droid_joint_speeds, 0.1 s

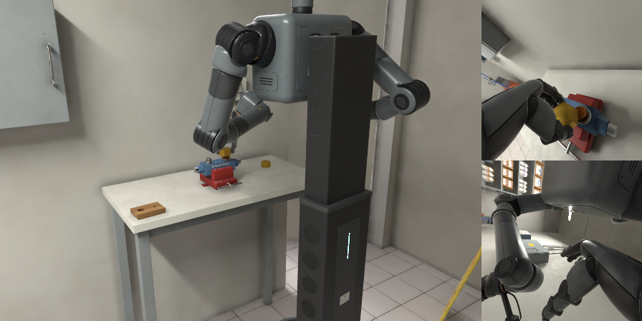R joints -58 13 -2 135 -53 71 20, 277 -129 1229, 83 54 -12, -33 67 67, 96, tips 17 -13 122, 29 106 123, 6 107 125, -18 107 121. L joints 18 13 -63 102 -13 -113 109, 430 24 994, 0 -1 -100, -66 -75 1, 41, tips 16 -18 124, 26 -76 125, 6 -75 125, -14 -42 56. Torso joints 863. Base. Camera -834 924 1420, 76 -59 -29, -62 -79 -1

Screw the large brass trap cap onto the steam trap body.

[0.02, 0.00, 0.01, -0.01, 0.00, -0.01, 0.01, 0.00, 0.000, 0.000, 0.000, 0.000, 0.000, 0.000, 0.000, 0.000, 0.000, 0.000, 0.000, 0.000, 0.14, -0.17, 0.04, -0.30, 0.06, 0.08, 0.01, 0.73, 0.000, 0.000, 0.000, 0.000, 0.000, 0.000, 0.000, 0.000, 0.000, 0.000, 0.000, 0.000, 0.000, 0.000, 0.000, 0.00]
